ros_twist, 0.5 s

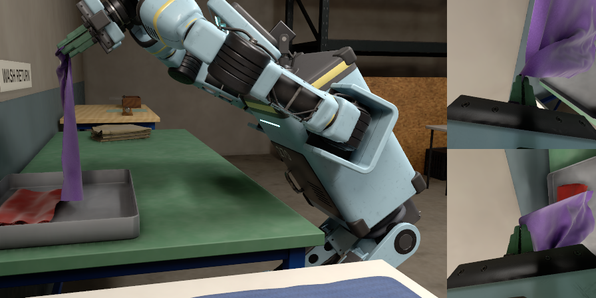R 721 -55 396, 82 1 -57, -57 0 -82, 2. L 714 151 396, 82 1 -58, -58 -1 -82, 3. Base. Camera 598 1191 339, -23 -96 -17, -97 23 1

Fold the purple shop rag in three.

right_twist: {linear: {x: -0.084, y: 0.000, z: -0.069}, angular: {x: 0.00, y: 0.29, z: -0.01}}
right_gripper: {position: 0.002}
left_twist: {linear: {x: -0.084, y: 0.000, z: -0.068}, angular: {x: 0.00, y: 0.30, z: 0.00}}
left_gripper: {position: 0.002}
cmd_vel: {linear: {x: 0.000, y: 0.000}, angular: {z: 0.000}}
